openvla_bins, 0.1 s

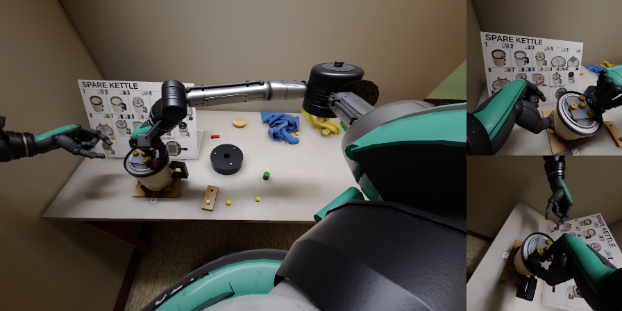R -233 0 492, -3 63 78, -97 -19 12, 7, tips 15 29 124, 16 58 126, 7 45 63, -10 42 56, -22 41 51. L -395 -21 498, 69 43 58, 5 78 -62, 22, tips 15 -21 124, 15 -72 125, 6 -43 74, -10 -40 66, -21 -39 60. Base. Head -32 48. Camera 566, 3 -63 -78

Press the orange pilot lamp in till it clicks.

129 127 127 127 128 128 33 128 129 128 128 128 128 128 128 129 128 128 128 128 128 129 128 128 128 128 128 128 58 128 128 128 128 128 128 128 128 128 128 128 128 128 128 128 128 128 128 128 128
